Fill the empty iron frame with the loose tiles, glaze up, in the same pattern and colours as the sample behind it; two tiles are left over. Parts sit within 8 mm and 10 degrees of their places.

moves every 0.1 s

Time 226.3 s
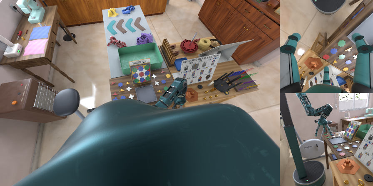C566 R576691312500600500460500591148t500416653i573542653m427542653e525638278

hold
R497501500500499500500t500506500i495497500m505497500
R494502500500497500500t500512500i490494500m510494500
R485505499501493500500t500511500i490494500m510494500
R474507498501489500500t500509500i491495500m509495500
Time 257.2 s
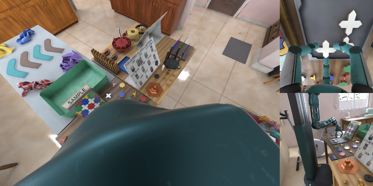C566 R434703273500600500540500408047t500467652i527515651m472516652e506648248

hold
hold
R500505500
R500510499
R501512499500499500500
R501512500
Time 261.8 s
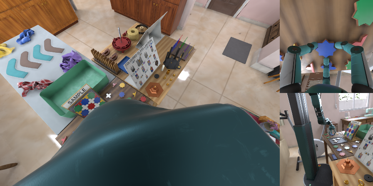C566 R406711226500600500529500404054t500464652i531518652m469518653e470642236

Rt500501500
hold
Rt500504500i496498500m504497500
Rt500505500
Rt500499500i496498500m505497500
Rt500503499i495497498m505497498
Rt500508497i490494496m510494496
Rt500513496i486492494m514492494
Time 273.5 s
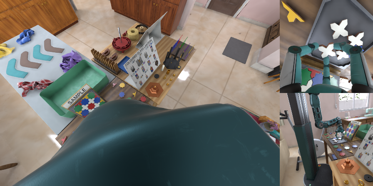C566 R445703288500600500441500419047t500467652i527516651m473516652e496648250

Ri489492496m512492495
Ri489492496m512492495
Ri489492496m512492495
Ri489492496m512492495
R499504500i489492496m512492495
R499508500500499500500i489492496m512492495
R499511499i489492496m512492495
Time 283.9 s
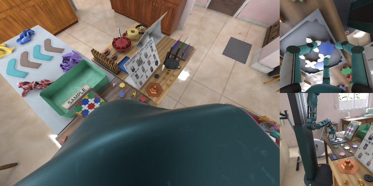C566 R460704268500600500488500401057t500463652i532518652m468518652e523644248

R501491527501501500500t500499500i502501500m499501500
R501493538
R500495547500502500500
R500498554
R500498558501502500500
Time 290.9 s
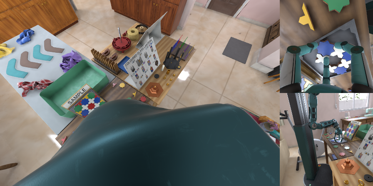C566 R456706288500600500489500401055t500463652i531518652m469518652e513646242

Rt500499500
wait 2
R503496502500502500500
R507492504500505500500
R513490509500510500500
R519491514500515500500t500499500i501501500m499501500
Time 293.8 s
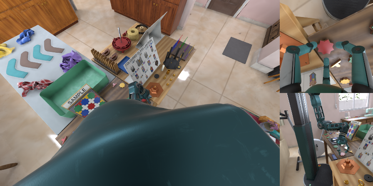C566 R511706328500600500400500502059t500462652i533519652m467519652e498647263

R500512500t500502500i499499500m501499500
R500514500500499500500t500503500i496498500m504497499
R500511500t500501500i499499500m502499500
R500507500t500501500i498499500m502499500
Rt500505499i494497499m507496499
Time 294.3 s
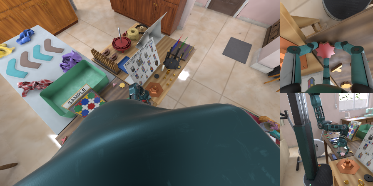C566 R511711328500600500400500501055t500464652i531518652m469518652e498647263

R500501500t500509498i489494497m511493497
Rt500511497i488493496m513492495
Ri488493496
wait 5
R500497500
R500493499
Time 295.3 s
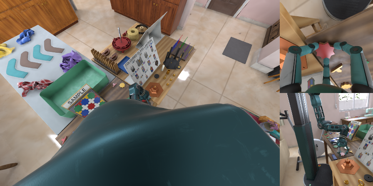C566 R511711328500600500400500501048t500467652i528516651m472516652e498647263

R497487497500498500500
R493484494500496500500
R485483488500490500500
R477485481500485500500
R467489473500479500500
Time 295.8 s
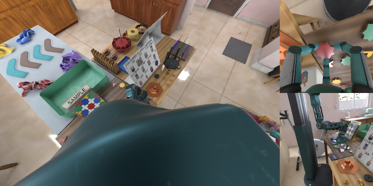C566 R506704323500600500401500488048t500467652i528516651m472516652e498648256

R459492466500474500500
R453496461500469500500
R450498459500467501500
R448500458499466501500
R448500457499466501500
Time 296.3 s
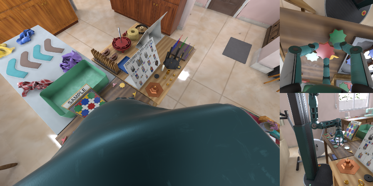C566 R482701304501600501421501439048t500467652i528516651m472516652e506647239

R448501457499466501500
R448501458499466501500
R450501460499468501500
R455502463499471501500
R463503470499476502500
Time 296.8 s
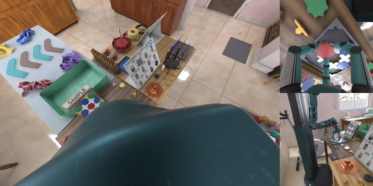C566 R457702283501600501467502406048t500467652i528516651m472516652e513647244

R470504476498481502500
R479504483498487501500
R486503489499491500500
R492501495
R496501498500498501500
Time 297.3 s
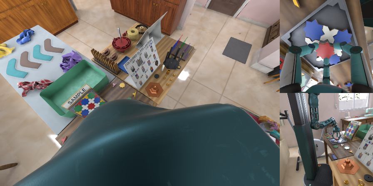C566 R447703275501600500489500401048t500467652i528516651m472516652e510647247

hold
hold
hold
R500503500
R500506500
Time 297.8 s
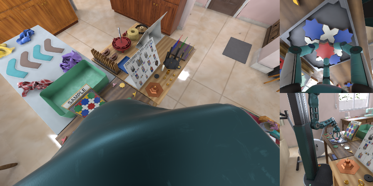C566 R447704275500600500489500401048t500467652i528516651m472516652e510647247

R500507500
R500506500
hold
R500501500t500506498i491495497m509496497
Rt500502499i497498499m503499499
Rt500499500i501500500m499500500
Rt500499500i501501500
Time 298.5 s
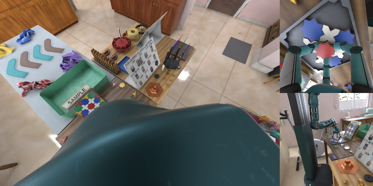C566 R447706275500600500489500401050t500466652i529517652m471517652e510647247

Rt500498500i502501500m499501500
hold
hold
Rm498501500
Rt500499500i501501500
Rt500499501i502501501
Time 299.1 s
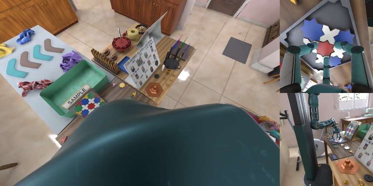C566 R447706275500600500489500401055t500464652i531518652m469518652e510647247

Rt500499501m499501501
R500500499500499500500t500499501
R499496497
R498492493500497500500
R496490485500494500500
R495492476500491500500t500499500i501500500m499501500
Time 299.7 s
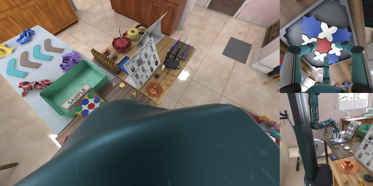C566 R446704272500600500494500400058t500463653i532519653m468519653e511647247

R493493467499488500500
R491496459499485500500
R489498453499483500500
R488499449500482500500
R488501451499483500500
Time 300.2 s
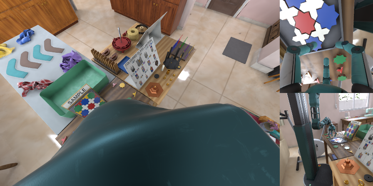C566 R441702248499600501523501403060t500462653i533519653m467519653e507648251

R490504455499484499500
R491506462499486499500
R493507470499489500500
R495507479499493500500
R497506487499495500500
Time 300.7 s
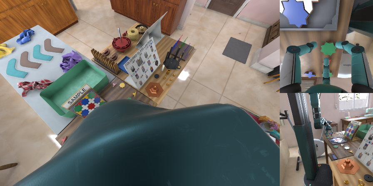C566 R437704233500600501541501409060t500462653i533519653m467519653e501648250

R498504493
hold
hold
R500500500
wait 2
R500506500
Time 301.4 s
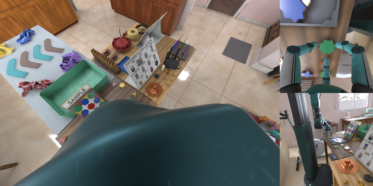C566 R437706231500600500543500410060t500462653i533519653m467519653e500648249

R500513500t500501500i499499500m501499500
R500515500t500505499i494497499m506497499
R500512500t500503500i498499500m502499500
R500507500t500503499i496498499m504498499
Rt500500501i501500500m500500501
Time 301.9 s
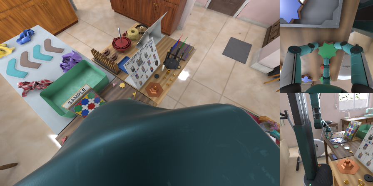C566 R437711231500600500543500410053t500465652i530517652m470517652e500648249

R500501500t500500501m500500501
Rt500499500i498499500m500500501
Ri496498501
Ri496498500m500500499
Rt500504499i498499499m504498498
Rt500508498i493496497m510494497
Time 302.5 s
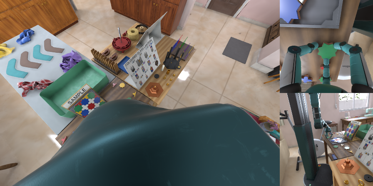C566 R437712231500600500543500410050t500466652i528516652m470517652e500648249

Rt500512497i489493495m515491495
Rt500511497i487493495m516491495
hold
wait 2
R500499500
R500496500
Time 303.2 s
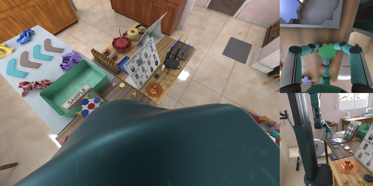C566 R437712231500600500543500410048t500468652i527516651m471517652e500648249

R501493500
R502488503
R504484508500502500500
R508483515500505500500
R512485523500509500500
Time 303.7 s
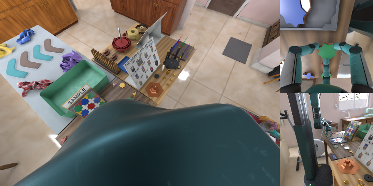C566 R438705234500600500540500409048t500468652i527516651m471517652e503648251

R517490533500512500500
R520494538500514500500
R519499536500513500500
R515501529501510500500
R510502520501507500500
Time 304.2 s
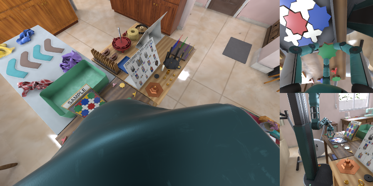C566 R447703250500600499520499402048t500468652i527516651m471517652e514647253

R507502513501505500500
R503502507i488494496m516492494
R501501503i488494496m516492494
Ri488494496m516493494
Ri488494496m516493494
Ri488494496m516493494
Ri488494496m516493494
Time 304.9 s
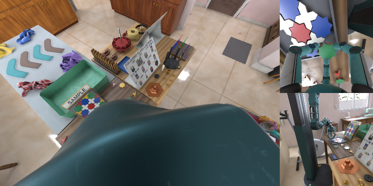C566 R449703254500600500516500401048t500468652i527516651m471516652e516646253

R500500500i488494496m516493494
R501503500500501500500i488494497m516493495
R501506500i488494497m516493495
R501507500i488494496m516493494
R500506500i488494496m516493494
R500504500i488494496m516493494
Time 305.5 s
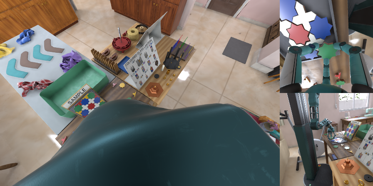C566 R449706254500600500515500401048t500468652i527516652m471516652e516646253

R500502500t500508498i491496497m512495496
Rt500503499i497499499m504498499
Rt500499500i501500500m499500500
Rt500499500i501501500
Rt500498500i501501500m499501500
Rt500498500i502501500m498501500
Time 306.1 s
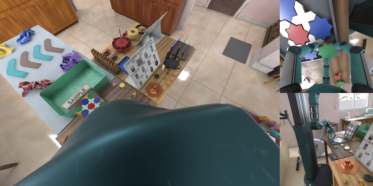C566 R449707254500600500515500401052t500466652i529517652m469518653e516646253

Rt500497500i502501500
Rt500499500i503501500
Rt500499500
hold
hold
R502495502500502500500
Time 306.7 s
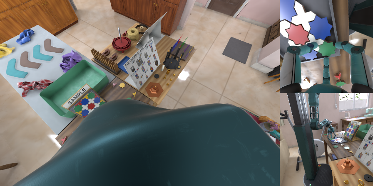C566 R449706254500600500515500401057t500463652i532518652m468519653e516646253

R504491505500505499500
R509490510500511499500
R513491515500516500500t500498500i501501500m499501500
R519494521500523500500
R523496526500528500500
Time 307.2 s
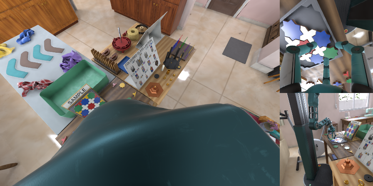C566 R456702262500600500487500401059t500462652i533519652m467519653e519646251

R526498529500532500500
R528498532500535500500
R529499533501536499500
R530500533501536499500
R529500533499536498500
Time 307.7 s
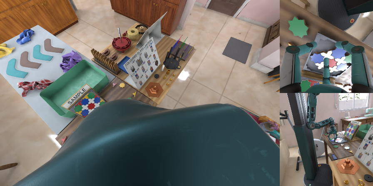C566 R471702278500600499431499427060t500461652i533519652m467519653e520645241

R529499533498536497500
R526501532500534498500
R525505529503531500500
R521507523503525500500
R516507519502520499500
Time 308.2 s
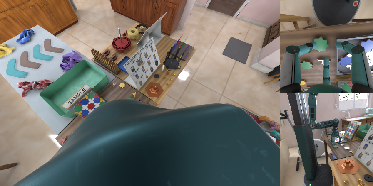C566 R483703292499600499404499473060t500461652i533519652m467519653e509646237

R511507514501514499500
R507506509501509499500
R504504504
R501502502500502500500
hold
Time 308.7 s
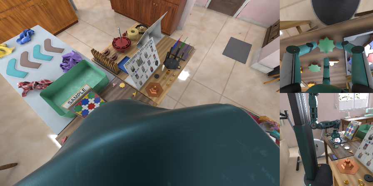C566 R486706296500600500401500485060t500461652i533519652m467519653e506647239

hold
hold
R500506500
R500512500t500502500i499499500m501499500
R500514500t500503500i496498499m504497499
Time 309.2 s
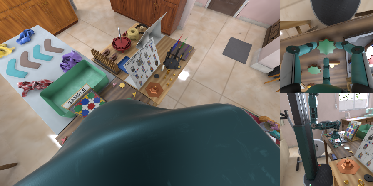C566 R486709296500600500401500485059t500462652i532519652m467519653e506647239

R500512500t500501500i498499500m502499500
R500508500t500501500i498499500m502499500
Rt500505499i494496499m506496499
Rt500509498i489494497m511494497
R500500500t500511497i487492495m514492495
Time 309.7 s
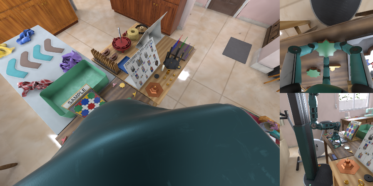C566 R486711296500600500401500485049t500466652i528516652m472516652e505647239

hold
Rt500510497i487492495m513492495
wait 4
R500497500
R500493500500499500500
R497487500500497500500
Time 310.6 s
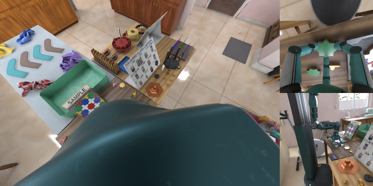C566 R486710296500600500401500484048t500467652i527516651m472516652e506647239

R492484501500495500500
R484483501500490500500
R476485501500484500500
R466489502500477500500
R458493502500472500500
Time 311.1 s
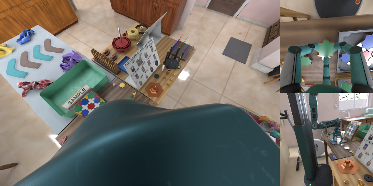C566 R476703296500600500407500462048t500467652i527516651m472516652e505647242

R452496502500468500500
R449498502500466500500
R450500503500467501500
R455501502499470501500
R463502502499475501500
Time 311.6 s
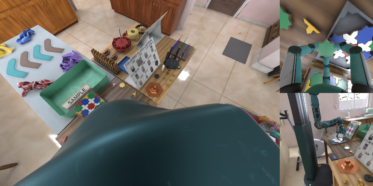C566 R451702297501600500442500418048t500467652i527516651m472516652e498648249

R471503501500480501500
R480503501500486501500
R486502501500491501500
R493501501500495501500
hold
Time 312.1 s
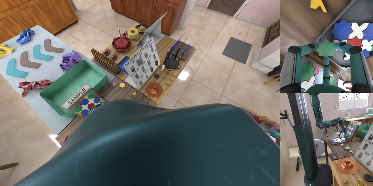C566 R441703298500600500463500407048t500467652i527516651m472516652e493648251

R500500500
hold
hold
R500503499
R500506499
R500508499
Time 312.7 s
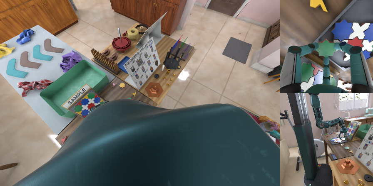C566 R441705298500600500464500407048t500467652i527516651m472516652e494648251

R500506500
R500504500
Rt500508498i491495497m510494497
Rt500503499i497498499m503498499
Rt500499500i501500500m499500500
Rt500499500m499501500
Rt500498500i501501500m499501500
